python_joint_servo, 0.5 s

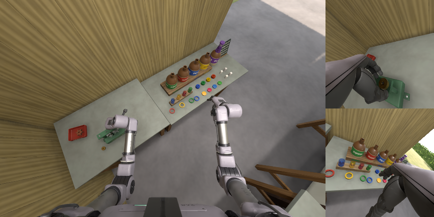R joints 5 15 100 13 -68 3, 514 -351 219, 0 0 -100, 100 0 0, 96, tips 15 -12 123, 26 105 124, 5 106 125, -16 106 122, -40 102 103. L joints -2 -6 94 -42 -85 80, 403 337 170, 1 0 -100, -18 -98 0, 41, tips 15 -19 124, 23 -75 125, 5 -75 126, -13 -75 122, -34 -76 110. Torso joints 706. Base. Camera 216 0 954, 36 0 -93, 0 -100 0
right.servo_j([0.093, 0.255, 1.747, 0.233, -1.189, 0.047])
right.gripper.move(0.096)
right.move_thumb(0.015, -0.012, 0.123)
right.move_index(0.026, 0.105, 0.124)
right.move_middle(0.005, 0.106, 0.125)
right.move_ring(-0.016, 0.106, 0.122)
right.move_little(-0.040, 0.102, 0.103)
left.servo_j([-0.032, -0.104, 1.643, -0.740, -1.481, 1.397])
left.gripper.move(0.041)
left.move_thumb(0.015, -0.019, 0.124)
left.move_index(0.023, -0.075, 0.125)
left.move_middle(0.005, -0.075, 0.126)
left.move_ring(-0.013, -0.075, 0.122)
left.move_little(-0.034, -0.076, 0.110)
torso.move(0.706)
base.move(0.000, 0.000, 0.000)

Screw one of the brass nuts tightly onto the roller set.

left.servo_j([-0.031, -0.101, 1.605, -0.741, -1.455, 1.419])
left.gripper.move(0.023)
left.move_thumb(0.015, -0.030, 0.124)
left.move_index(0.022, -0.065, 0.125)
left.move_middle(0.005, -0.064, 0.126)
left.move_ring(-0.012, -0.065, 0.122)
left.move_little(-0.033, -0.068, 0.109)
